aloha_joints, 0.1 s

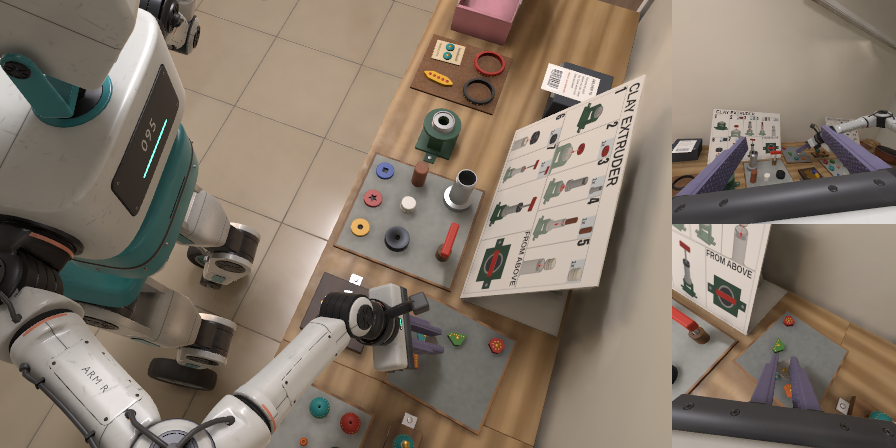R joints 98 33 -119 98 -127 46 73, 616 -129 66, 60 14 -79, 23 -97 0, 21. L joints -15 31 91 143 -52 86 5, 266 321 391, 81 -58 -7, -53 -78 33, 128. Torso joints 344. Base. Camera 481 -360 1011, -7 40 -91, 98 19 1
[-0.269, 0.543, 1.589, 2.489, -0.916, 1.495, 0.095, 1.00, 1.705, 0.583, -2.072, 1.712, -2.221, 0.796, 1.273, 0.16, 0.344, 0.000, 0.000, 0.000]

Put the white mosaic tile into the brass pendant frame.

[-0.270, 0.544, 1.590, 2.489, -0.916, 1.495, 0.096, 1.00, 1.724, 0.665, -2.095, 1.807, -2.213, 0.699, 1.132, 0.11, 0.345, 0.000, 0.000, 0.000]
